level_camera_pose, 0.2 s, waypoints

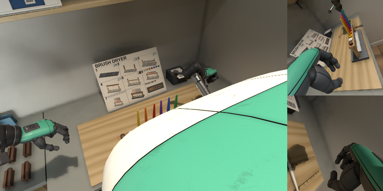R 308 559 686, 44 90 -4, 50 -21 84, 9, tips 17 30 106, 18 64 108, 6 44 74, -10 40 66, -21 39 59. L -320 513 337, 22 97 11, -68 23 -70, 22, tips 15 -28 124, 24 -65 125, 7 -65 125, -10 -40 66, -21 -39 60. Base. Camera 763, -3 66 75, 100 5 0
R577640422544590496550479584009t500500500i500500500m500500500r500500500l500500500 L420628334522597511432523430022t500500500i500500500m500500500r500500500l500500500 B500500500

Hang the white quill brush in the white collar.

R578649422536593497562478576010t500499500r500500499 L420628334522597511432523430023r500499499l501501499
